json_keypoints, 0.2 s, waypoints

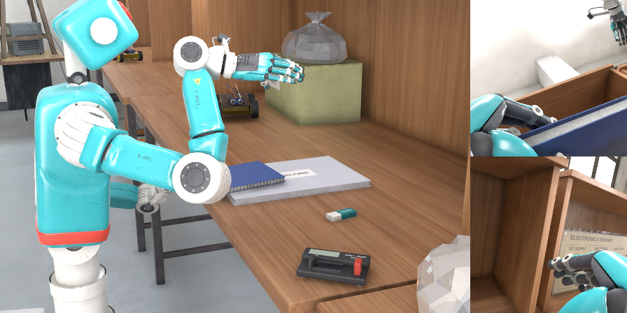R 379 -221 302, 79 23 -57, 52 -75 41, 63, tips 10 -8 81, 14 69 82, 3 70 83, -8 70 80, -19 69 68. L 289 128 23, 73 -68 0, -1 0 -100, 7, tips 7 -19 82, 15 -36 82, 5 -36 82, -8 -37 80, -18 -38 72. Camera 9 -1139 456, 28 92 -29, 95 -30 -3
{"right": {"points": [285.0, -248.3, 370.9, 357.9, -189.9, 284.8, 400.8, -252.6, 319.0], "thumb": [9.9, -7.7, 81.3], "index": [13.9, 69.4, 82.1], "middle": [2.6, 69.9, 82.7], "ring": [-8.3, 70.1, 80.3], "little": [-18.6, 68.7, 67.6]}, "left": {"points": [201.0, 210.5, 23.3, 288.5, 128.3, 9.5, 288.6, 128.4, 36.6], "thumb": [7.1, -19.2, 81.9], "index": [14.8, -36.0, 82.1], "middle": [5.4, -36.5, 82.0], "ring": [-8.4, -36.8, 80.2], "little": [-18.1, -37.7, 71.6]}}

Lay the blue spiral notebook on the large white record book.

{"right": {"points": [284.9, -248.3, 371.0, 357.8, -189.9, 284.9, 400.8, -252.6, 319.1], "thumb": [9.8, -7.6, 81.3], "ring": [-8.3, 70.0, 80.3]}, "left": {"points": [200.7, 210.1, 23.4, 288.1, 128.0, 12.8, 288.2, 128.0, 32.8], "thumb": [6.6, -24.1, 80.4], "index": [14.0, -34.4, 81.1], "middle": [3.2, -35.5, 81.5], "ring": [-8.4, -36.3, 79.7], "little": [-18.0, -37.7, 71.5]}}
